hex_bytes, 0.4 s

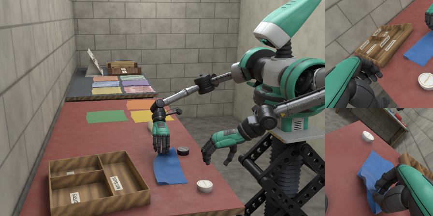R 12 594 1343, 2 98 -17, 16 -17 -97, 0, tips 17 44 122, 22 59 126, 5 56 125, -13 52 122, -27 54 110. L 181 456 965, -14 97 19, 97 17 -18, 42, tips 15 -19 124, 21 -75 125, 4 -75 125, -12 -76 122, -28 -78 109. Base. Camera 641, 0 28 96, 100 0 0

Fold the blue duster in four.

7FD7E780B800800800FFF800800800800800800800800800800800800800800800800800800800800800907800800800800800800800800800800800800800800800800800800
